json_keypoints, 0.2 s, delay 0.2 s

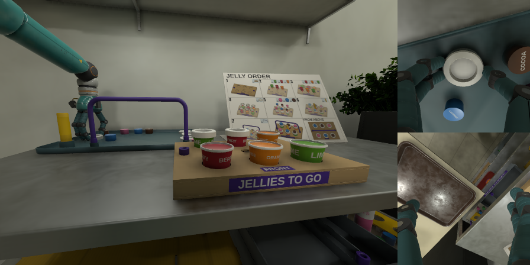R 418 -207 241, 0 0 -100, 0 100 0, 126, tips 0 -75 146, 12 74 147, -12 74 147. L 286 742 22, 0 0 -100, 83 55 0, 53, tips 0 35 146, 12 -34 147, -12 -35 147. Base. Head 43 9. Camera 164 63 121, 72 67 -16, 68 -73 0
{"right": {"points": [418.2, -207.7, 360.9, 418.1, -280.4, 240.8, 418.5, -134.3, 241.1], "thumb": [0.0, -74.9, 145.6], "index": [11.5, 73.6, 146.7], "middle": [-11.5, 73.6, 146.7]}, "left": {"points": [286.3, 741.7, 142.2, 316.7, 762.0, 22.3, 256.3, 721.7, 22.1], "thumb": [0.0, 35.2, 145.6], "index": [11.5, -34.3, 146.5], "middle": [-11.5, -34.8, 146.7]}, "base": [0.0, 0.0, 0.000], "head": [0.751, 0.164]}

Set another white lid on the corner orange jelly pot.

{"left": {"points": [291.0, 735.4, 180.6, 314.8, 751.3, 60.6, 267.5, 719.9, 60.5], "thumb": [0.0, 20.2, 142.6], "index": [11.5, -23.3, 144.5], "middle": [-11.5, -22.8, 144.7]}}
